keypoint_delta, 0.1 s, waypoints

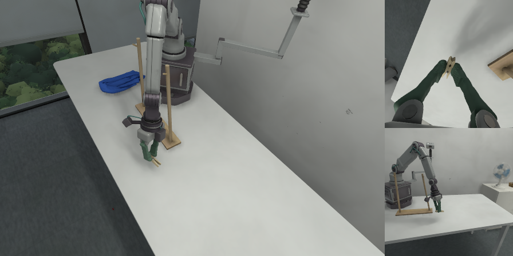R -83 611 398, -4 97 -24, 49 23 84, 12. Camera 1444, 8 75 66, 99 -10 0

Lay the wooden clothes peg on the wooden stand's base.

R444486581513504510503498490
